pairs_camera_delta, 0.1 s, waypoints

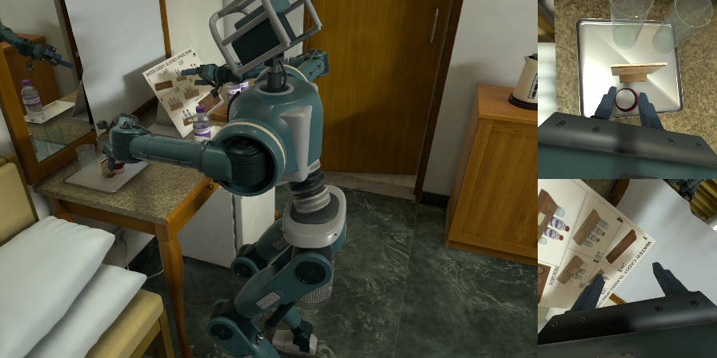R -310 -404 1754, -91 -3 41, -40 -21 -89, 85. L -526 -52 1522, -40 58 71, 59 -43 68, 39. Base. Camera 1580, 0 -85 -53

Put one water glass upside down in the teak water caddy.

R: position x=-107 y=+49 z=-39 rotation rx=-41.0 ry=+6.2 rz=+13.3 | L: position x=+0 y=+0 z=+0 rotation rx=-0.4 ry=-0.5 rz=+0.0 grip=-4 | base forward=+0 left=+0 turn_left=+0.0
